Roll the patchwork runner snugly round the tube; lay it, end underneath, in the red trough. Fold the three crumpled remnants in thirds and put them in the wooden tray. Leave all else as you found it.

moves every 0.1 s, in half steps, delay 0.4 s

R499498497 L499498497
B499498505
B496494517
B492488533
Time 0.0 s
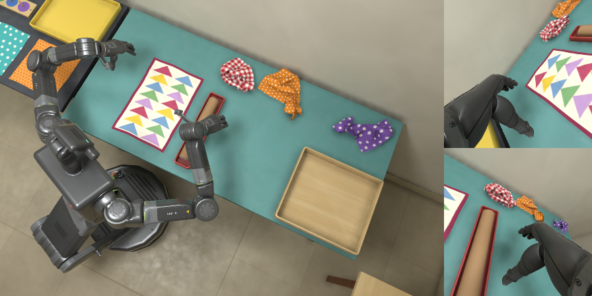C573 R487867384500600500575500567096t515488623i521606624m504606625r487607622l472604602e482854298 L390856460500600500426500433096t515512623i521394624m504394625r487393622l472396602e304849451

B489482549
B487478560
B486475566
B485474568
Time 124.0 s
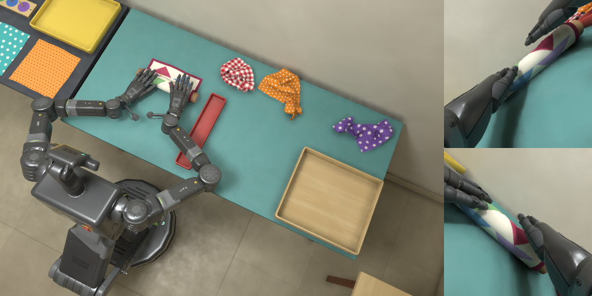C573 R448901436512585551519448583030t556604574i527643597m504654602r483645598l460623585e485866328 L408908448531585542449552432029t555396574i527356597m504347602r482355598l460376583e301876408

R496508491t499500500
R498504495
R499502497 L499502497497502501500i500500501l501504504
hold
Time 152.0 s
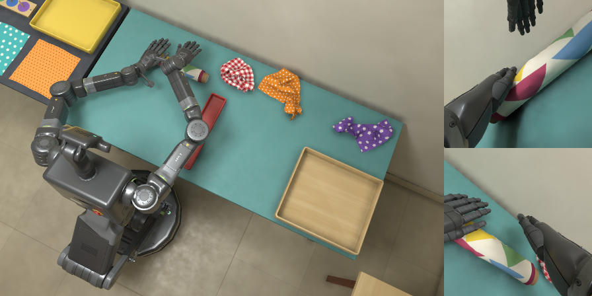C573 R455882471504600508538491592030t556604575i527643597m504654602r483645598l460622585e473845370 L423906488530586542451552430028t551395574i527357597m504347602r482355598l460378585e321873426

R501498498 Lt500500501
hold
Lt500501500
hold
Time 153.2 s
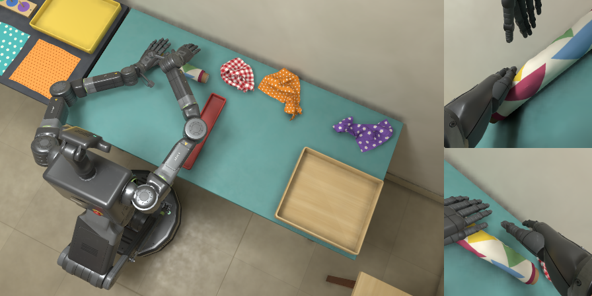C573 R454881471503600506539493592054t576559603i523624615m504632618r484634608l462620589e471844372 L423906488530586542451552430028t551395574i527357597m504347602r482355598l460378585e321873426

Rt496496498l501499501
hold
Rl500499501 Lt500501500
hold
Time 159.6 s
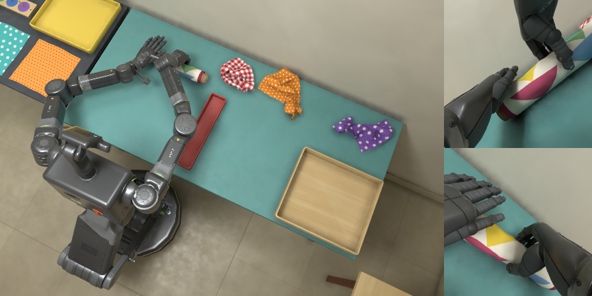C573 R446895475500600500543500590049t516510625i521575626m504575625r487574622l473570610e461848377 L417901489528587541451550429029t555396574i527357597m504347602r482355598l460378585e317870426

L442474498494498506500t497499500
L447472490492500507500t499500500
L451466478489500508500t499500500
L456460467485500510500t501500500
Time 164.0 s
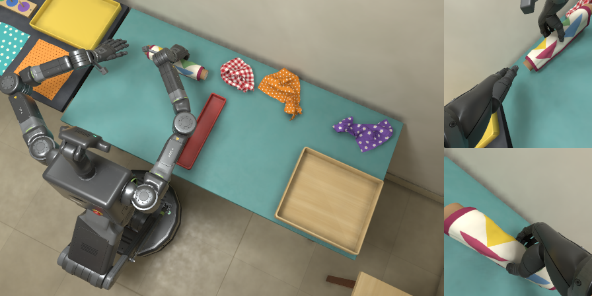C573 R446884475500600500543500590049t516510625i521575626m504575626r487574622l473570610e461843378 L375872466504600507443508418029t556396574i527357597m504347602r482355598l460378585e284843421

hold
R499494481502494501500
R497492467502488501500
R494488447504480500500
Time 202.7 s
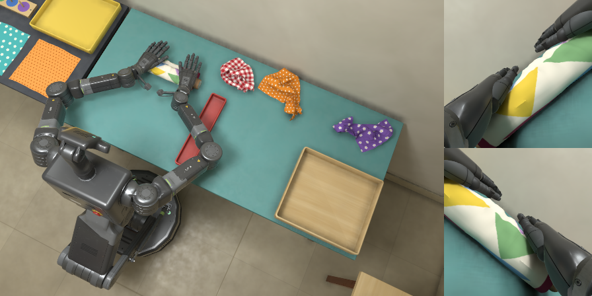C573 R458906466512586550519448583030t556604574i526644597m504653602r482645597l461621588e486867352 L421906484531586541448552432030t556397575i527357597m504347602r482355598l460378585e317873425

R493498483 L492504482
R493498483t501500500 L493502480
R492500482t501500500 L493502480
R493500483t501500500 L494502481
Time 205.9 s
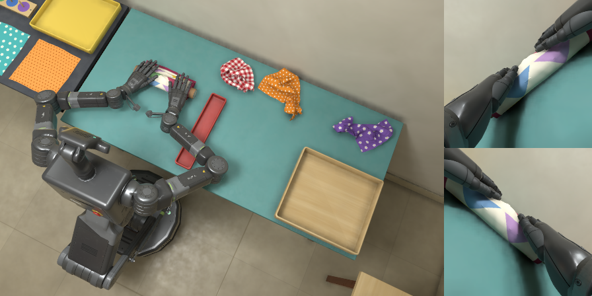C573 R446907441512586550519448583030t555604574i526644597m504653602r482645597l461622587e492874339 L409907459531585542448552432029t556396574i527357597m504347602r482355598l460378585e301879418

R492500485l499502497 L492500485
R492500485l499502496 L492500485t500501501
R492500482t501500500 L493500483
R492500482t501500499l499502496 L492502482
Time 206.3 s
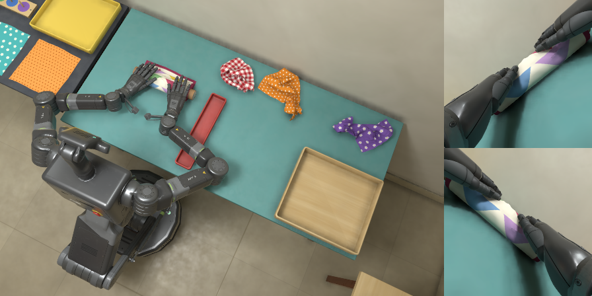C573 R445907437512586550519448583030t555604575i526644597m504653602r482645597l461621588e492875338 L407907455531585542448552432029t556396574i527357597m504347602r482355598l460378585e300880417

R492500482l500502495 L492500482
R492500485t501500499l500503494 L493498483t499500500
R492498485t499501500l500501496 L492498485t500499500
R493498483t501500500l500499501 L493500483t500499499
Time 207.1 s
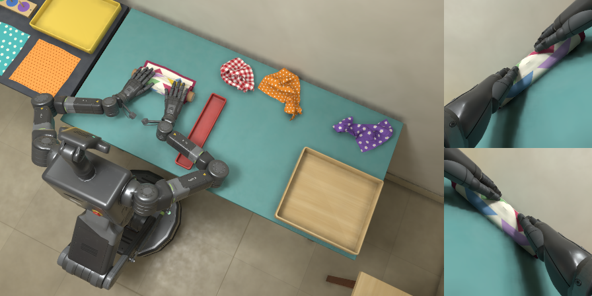C573 R442908431512586550519448584030t556604574i526644597m504653602r482645597l460624582e493877335 L405908449531586542448552432030t555397575i527357597m504347602r482355598l460378585e297881415

hold
R499498497 L499502497
hold
Ll500501502
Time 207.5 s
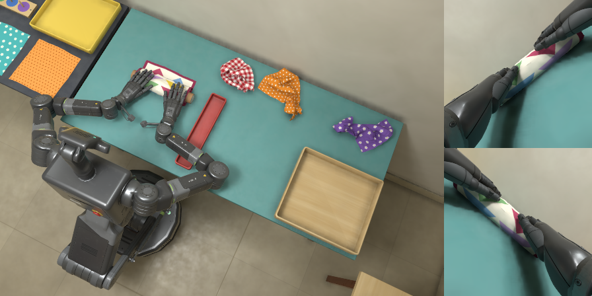C573 R441908429512586550519448583030t555604574i526644597m504653602r482645597l460624583e493878334 L403908447531585542448552432029t556396574i527357597m504347602r482355598l460377585e296882414

hold
R498496499l500500501 L499498497
R498492499 L499494497i500501501
R498488499l501499502 L500488500l500502503
R499482502l501500500 L501482503498500499500
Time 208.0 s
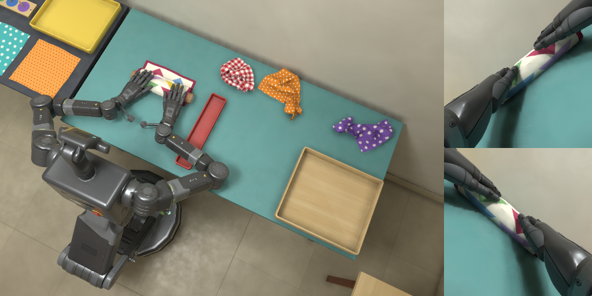C573 R441908428512586550519448583030t555604574i526644597m504653602r482645597l460623584e493878334 L403909446531585542448552432029t556396574i527356596m504347602r482355598l460376584e296882414

R500480504l500501498 L503476504
R501480507 L503474506498500499500l500500499
R506482514l499501499 L507476513l500500499
R512482524l499501498 L512482524l500501500
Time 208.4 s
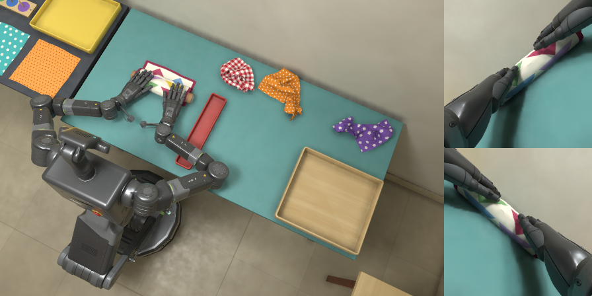C573 R441907428512586550519449584030t555604574i526644597m504653602r482645597l460623585e493878334 L403908446531586542448552432029t556396574i527357597m504347602r482355598l460377585e296882414

R517486536 L519484537500498500500l500501501
R521488545e499482520 L523486546l499497496
R525488550e498480521 L524490549l499496495
R524488552e497482523 L524490552
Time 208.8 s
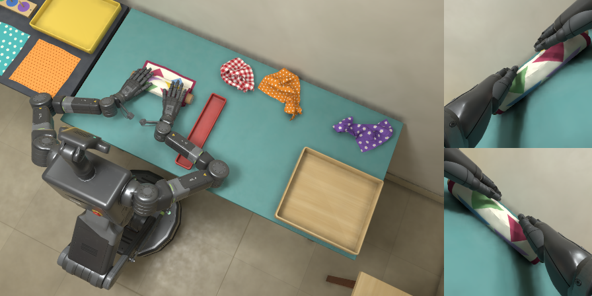C573 R441904430512586550519448584030t555604574i526644597m504653602r482645597l460622586e493876335 L404904448531586541448551431029t556396574i527357597m504347602r482355598l460379588e296880415

R522492548 L522492548
R520496543 L520494543e522488514
R518500535 L516500534
R512504524 L512506524
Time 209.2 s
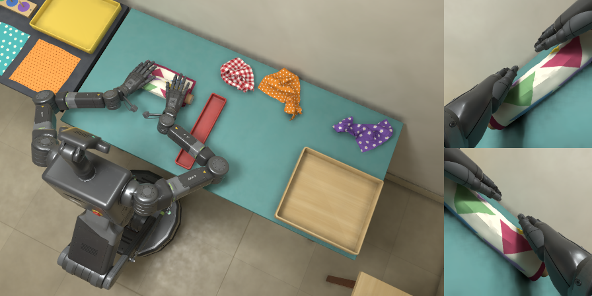C573 R445901439512586550519449584030t555604574i526644597m504653602r482645597l460621588e492873339 L408902457531586541449551431029t556396574i527357597m504347602r482355598l460380589e301878418

R508510515 L509508516
R505510512 L505508512
R504508509 L504508509
R503506506 L503506506
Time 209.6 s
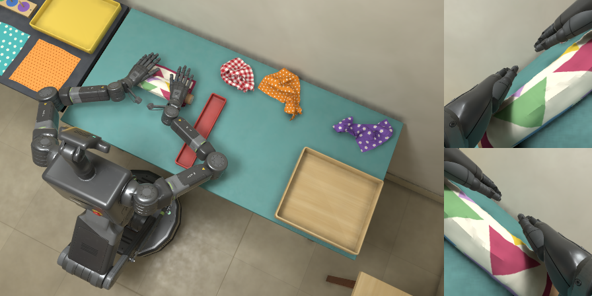C573 R449901448512586550519449584030t555604574i526644597m504653602r482645597l460621588e491871343 L412901466531586541449551431029t556396574i527357597m504347602r482355598l460379588e305876421

L503502504
R500500500
hold
hold
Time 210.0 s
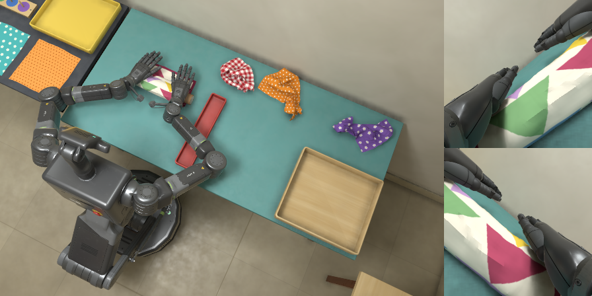C573 R451903451512586550519449584030t555604574i526644597m504653602r482645597l460621588e490872344 L413903469531586541449551431029t556396574i527357597m504347602r482355598l460379588e307877421

hold
R503498499 L500498500
R504498502 L504498502 B498501500
R508498506 L506498506 B495501500
R509496509 L509496509 B493502500
R512494511 L511496513 B491503500
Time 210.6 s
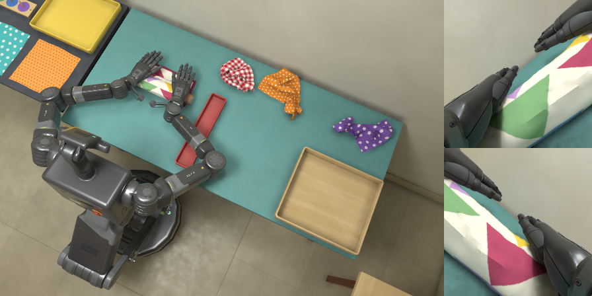C573 R451904452512586550519448584030t555604574i526644597m504653602r482645597l460621587e490873344 L414904469531586541449551431029t556396574i527357597m504347602r482355598l460379588e308877421

R515496515 L517496516 B489503500
R517498518 L517498518 B487503501
R521498520 L521498520 B486504501
R523498521e499488511 L522498523 B486505500
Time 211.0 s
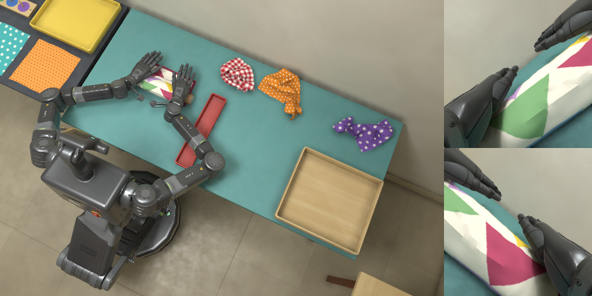C573 R451904452512586550519448583030t555604574i526644597m504653602r482645597l460621587e488872343 L414904469531586541449551431029t556396574i527357597m504347602r482355598l460379588e308877420

R523496524 L523498524 B486505500
R523498524 L522498523 B485504501
R522498523 L523498521 B485504501
R519496519 L521496520e526488507 B486504500
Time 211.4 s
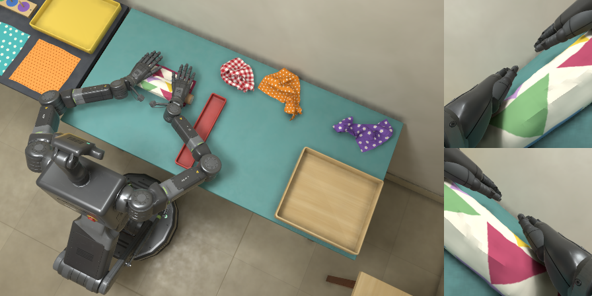C573 R451904451512586550519449584030t555604574i526644597m504653602r482645597l460621587e484871340 L414904469531586541449551431029t556396574i527357597m504347602r482355598l460379588e308877416

R519496519 L519496519 B488504500
R518498517 L516496517 B489503500
R515498515 L513500514500502500500 B491503500
R510498510 L512496511 B493502500
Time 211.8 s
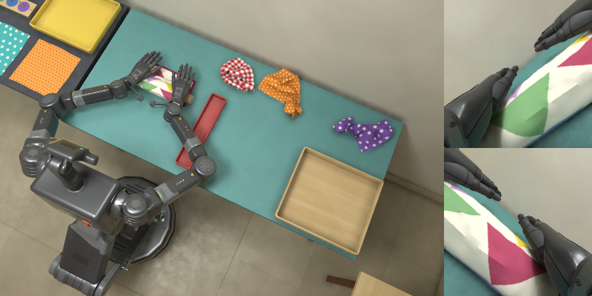C573 R451904452511586550519449584030t555604574i526644597m504653602r482645597l460622587e479870338 L413904469531586541449551431029t556396574i527357597m504347602r482355598l460379588e309877412

R506498506 L507496508 B495501500
R503498504
L503498499
hold
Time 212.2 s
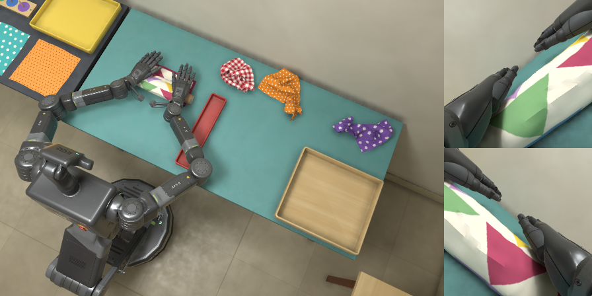C573 R451904452512586550519449584030t555604574i526644597m504653602r482645597l460622587e475869335 L414904469531586541448551431029t556396574i527357597m504347602r482355598l460379588e310875410

hold
hold
hold
hold
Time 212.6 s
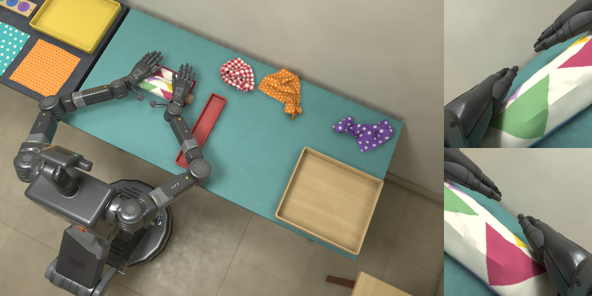C573 R451904452511586550519448584030t555604574i526644597m504653602r482645597l460622587e474868335 L414904469531586541448551431029t556396574i527357597m504347602r482355598l460379588e310874409

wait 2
R499502497 L499502497
R499504497 L499506497
L499508497
R498500499 L498506499
R498502499 L498506499
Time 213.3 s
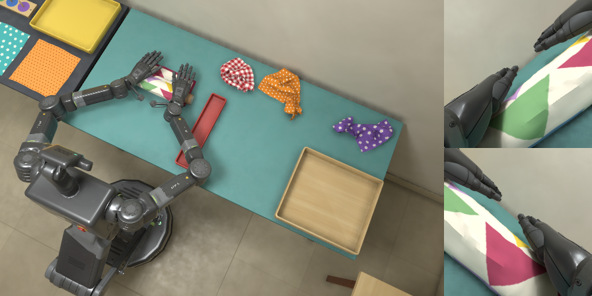C573 R451904452512586550519448584030t555604574i526644597m504653602r482645597l460622586e474868335 L414904469531586541448551431029t556396574i527357597m504347602r482355598l460379588e310874409

L498506499
R499502497
hold
hold
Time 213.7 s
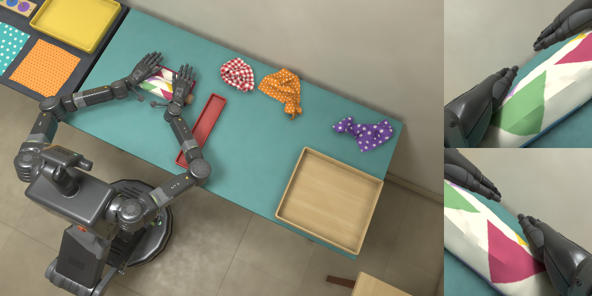C573 R451905452511586550519448584030t555604574i526644597m504653602r482645597l460622586e474869335 L414906469531586541448551431029t556396574i527357597m504347602r482355598l460379588e311875408

R500500500 L498504499
L498502499
Rt501500500
Rl500501498
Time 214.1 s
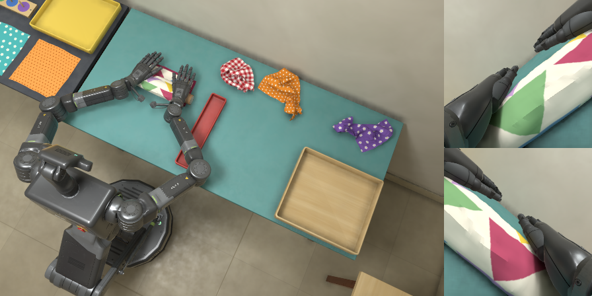C573 R451906452512586550519448584030t555604574i526644597m504653602r482645597l460622586e474870335 L414906469531586540448551431029t555396574i527357597m504347602r482355598l460379588e311875408

hold
hold
Rt499500500l500502498
R499500497 L497502496503500499500
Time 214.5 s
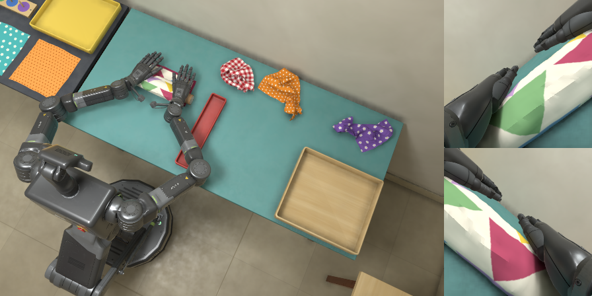C573 R451906452511586550519449584030t556604574i526644597m504653602r482645597l460622586e474870335 L414906469531586540448551431029t555396574i527357597m504347602r482355598l460379588e311875408

R498500495 L497502494
R494500490l500502498 L494502490
R493500487 L491502486
R492500485 L491502484
R491500484 L491502484
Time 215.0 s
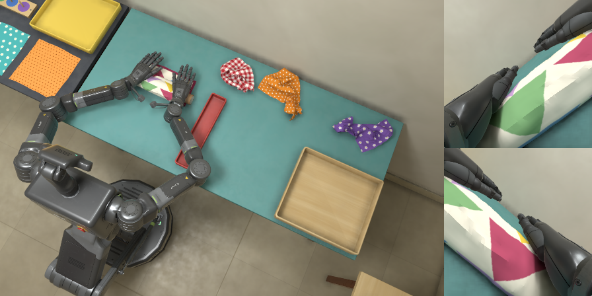C573 R451906452511586550519449584030t555604574i526644597m504653602r482645597l460623586e474870335 L414906469531586540448551431029t555396574i527357597m504347602r482355598l460379588e311875408

R492500482 L491502484
R493500483 L491502484
R492500485 L491502484
R491500484 L490502485
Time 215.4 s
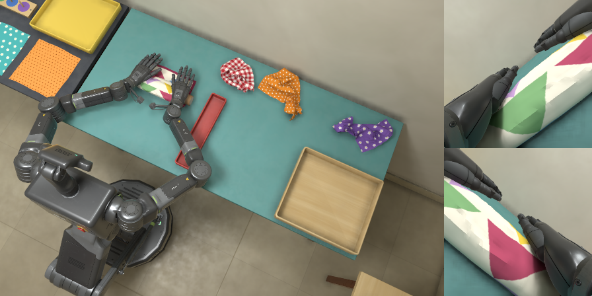C573 R450906449511586550519449584030t555604574i526644597m504653602r482645597l460624584e474870333 L413906467531586541448551431029t555396574i527357597m504347602r482355598l460379588e309876408

R491500484t500500501 L491502484
R491500484 L489502483
R493500483 L489502483
R493500483 L491504484
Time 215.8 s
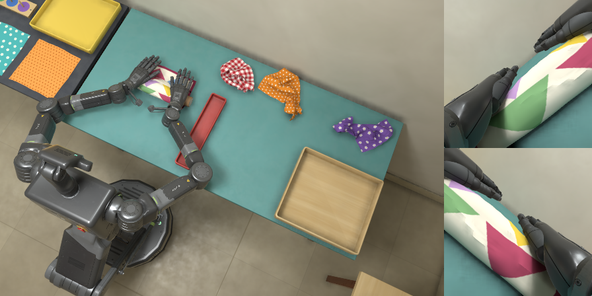C573 R449906446511586550519449584030t555604574i526644597m504653602r482645597l460624584e475871331 L412906464531586541448551431029t555396574i527357597m504347602r482355598l460379588e307877407

R495500484t501499500 L491502484
R492500485 L490502485
R492500485t500500499 L491502484
R491500484 L491502484
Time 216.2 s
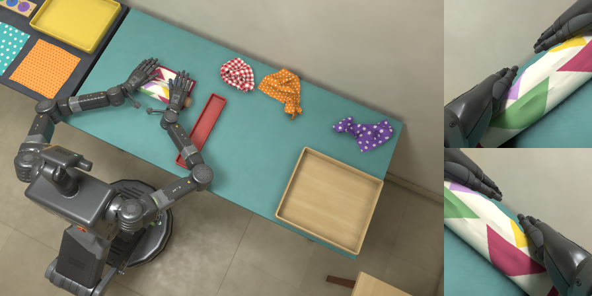C573 R447906443511586550519449584030t556604575i526644597m504653602r482645597l460624584e476872330 L410906461531586541448551431029t555396574i527357597m504347602r482355598l460379588e305878407

R491500484 L491504484t501501499
R491500484 L490504485
R491500484t499500500 L491502484
R492500485 L492504482t501500500
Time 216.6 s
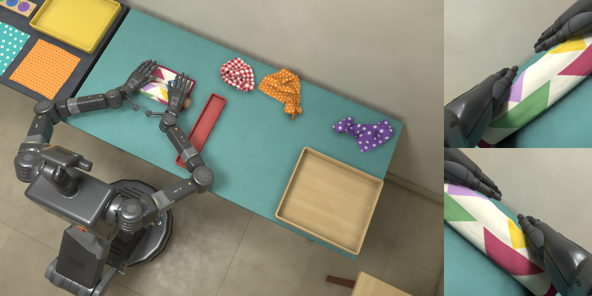C573 R446906440511586550519449584030t556603575i526644597m504653602r482645597l460624584e477873328 L409906458531586541448552432029t555396574i527357597m504347602r482355598l460379588e303879406

R492498485t498501500 L492504482t499499501
R492498485t496501500 L492502482l500498497
R492498485 L491502484t500500501l500501501
R491500484t500500501 L491502484l500498497
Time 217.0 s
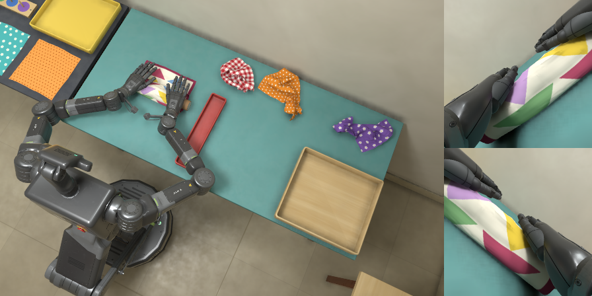C573 R444906437511586550519449584030t555604574i526644597m504653602r482645597l460624584e478873326 L407906455532586541449552431029t555396573i527357597m504347602r482355598l460379588e301880405

R492500482 L488502484t502501500
R492498482t503500500 L491500484t502501500
R492498485t503499500 L491500484t500501500
R492500485 L493500483t499500500
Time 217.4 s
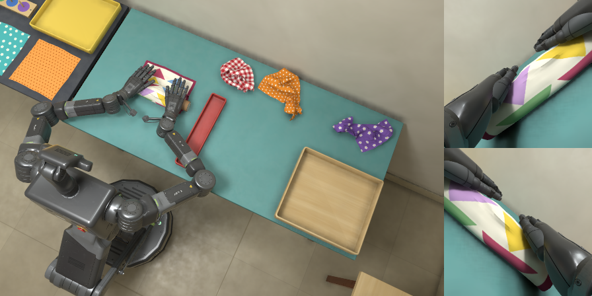C573 R443906434511586550519448584029t551605574i526644597m504653602r482645597l460624584e478874324 L406906451531586541448552432029t555396574i527357597m504347602r482355598l461380589e299881404

R492500485 L493502483
R493500483 L493502483
R491500484 L492502482
R492502485 L491502484t501500501
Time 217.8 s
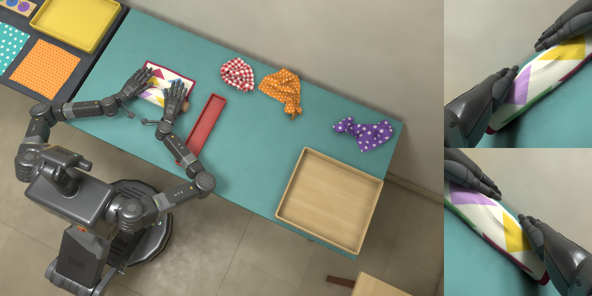C573 R441906431512586550519448584029t555604574i526644597m504653602r482645597l460624584e479875322 L404906449531586541448552431029t556396574i527357597m504347602r482355598l461380588e297882403

R492502485 L492502485
R493500483 L492502485
R493500483 L492502485
R491500484 L491502484
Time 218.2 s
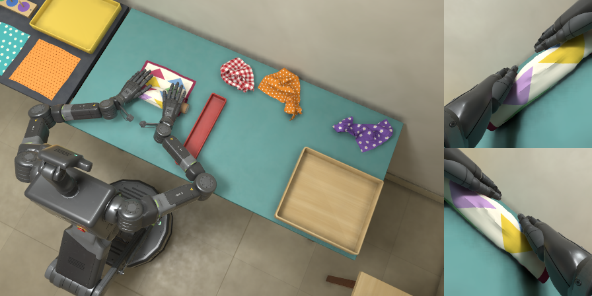C573 R440906428511586550519448583030t555604574i526644597m504653602r482645597l460624584e479876321 L403907445532586541449552432029t555396574i527357597m504347602r482355598l461379588e295883402

R491500484 L491502484t499500502
R491500484 L491500484
R492500485 L491500484t499501502
R492498485 L491502486t494499502
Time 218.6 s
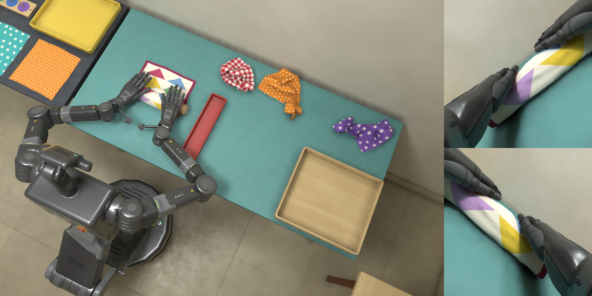C573 R439907425511586550519448583030t556604574i526644597m504653602r482645597l460624584e480877319 L401907442532586541448552432029t557396574i527357597m504347602r482355598l461379588e294884401

R492498485 L492502485t493498501
R492500485 L491502484
R492500485 L491500484t499500501
R492500482 L491500484t503501501
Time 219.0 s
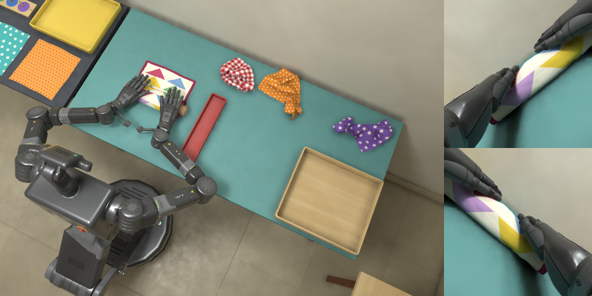C573 R437907422511586550519448583030t556604574i526644597m504653602r482645597l460624584e480878318 L400907439531586541448552432030t558397574i527357597m504347602r482355598l461379588e292884400

R493500483 L492500485
R492500485 L492500485t502501500
R492500485 L492500485t502501500
R491500484 L492500482t503501500
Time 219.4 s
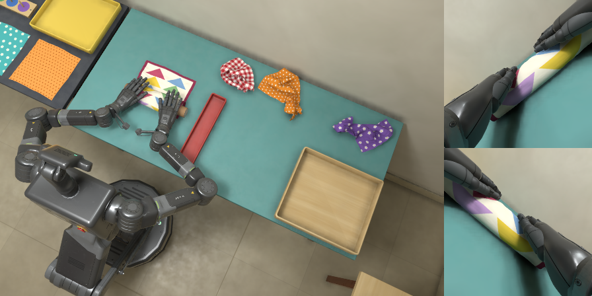C573 R436907419511586550519448583030t556604574i526644597m504653602r482645597l460624584e480878316 L398907436531586541448552432028t553395575i527357597m504347602r482355598l461379588e291885399

R492498482 L492500482
R492500482t499500500 L493500483t502501501l500501501
R493500483 L492500485l499498497
R492500485 L493502483t502501501
